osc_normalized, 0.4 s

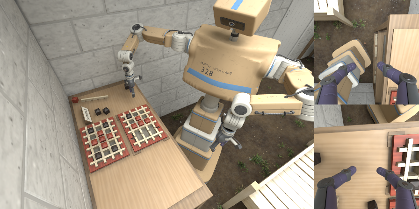R 221 -533 899, 0 1 -100, 59 81 1, 44, tips 0 -31 146, 0 30 146. L 367 143 977, 0 0 -100, 88 -47 0, 45, tips 0 31 146, 0 -31 146. Base. Camera 879 82 1718, -59 -35 -73, -53 85 1

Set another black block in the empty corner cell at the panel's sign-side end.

[-0.338, -0.464, -0.003, 0.001, 0.009, -0.032, 0.31, 0.000, 0.000, 0.000, 0.000, 0.000, 0.000, 0.000, 0.000, 0.000, 0.000, 0.000, 0.000, 0.28, 0.000, 0.000, 0.000, 0.000, 0.000, 0.000, 0.000, 0.000, 0.000]
